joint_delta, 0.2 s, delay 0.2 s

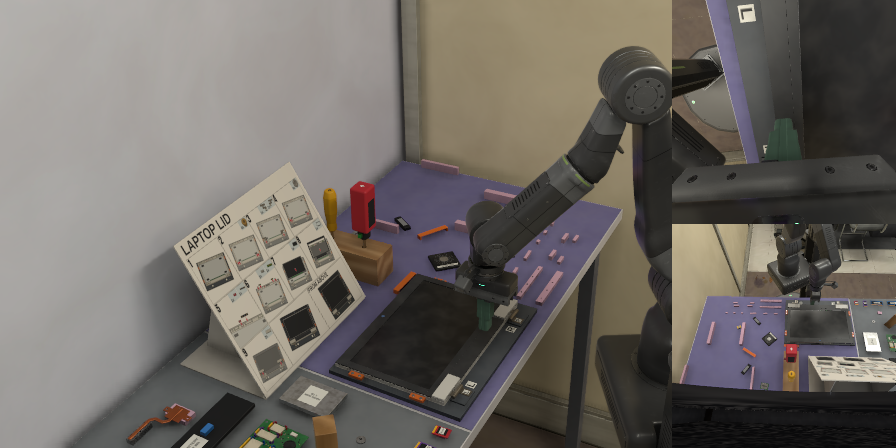R joints -92 25 109 0 45 -57, 109 364 57, -1 0 -100, 51 86 0, 0. Torso joints 428. Base. Camera -1283 527 1142, 85 7 -52, 4 -100 -7

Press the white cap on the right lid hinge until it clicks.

R633487542495473370500 B500500500
